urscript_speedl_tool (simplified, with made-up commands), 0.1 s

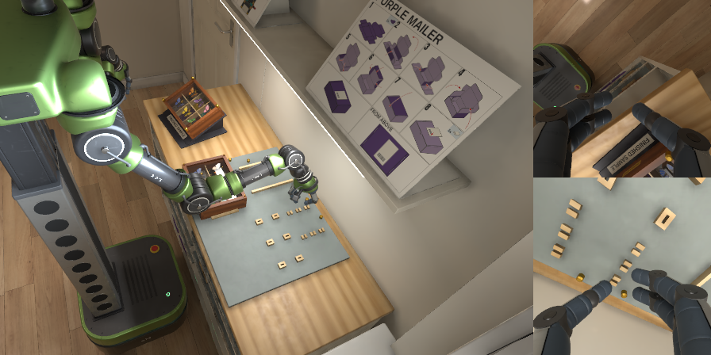R 256 1066 837, 7 99 12, -89 1 45, 22, tips 0 -20 145, 12 19 147, -12 18 146. L -528 1029 1345, 0 100 0, 34 0 94, 22, tips 0 20 145, 12 -19 146, -12 -19 147. Base. Camera 1982, 8 75 66, 99 -11 0

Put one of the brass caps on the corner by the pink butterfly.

right: speedl(in_tool([0.014, -0.001, 0.088, 0.00, 0.00, 0.00]), a=5)
right: rq_move(212)
right: set_thumb([0.000, 0.000, 0.000])
right: set_index([0.000, 0.000, 0.000])
right: set_middle([0.000, 0.000, 0.000])
left: speedl(in_tool([0.002, 0.001, 0.084, 0.00, 0.00, 0.00]), a=5)
left: rq_move(212)
left: set_thumb([0.000, 0.000, 0.000])
left: set_index([0.000, 0.000, 0.000])
left: set_middle([0.000, 0.000, 0.000])
set_base([0.000, 0.000, 0.00])
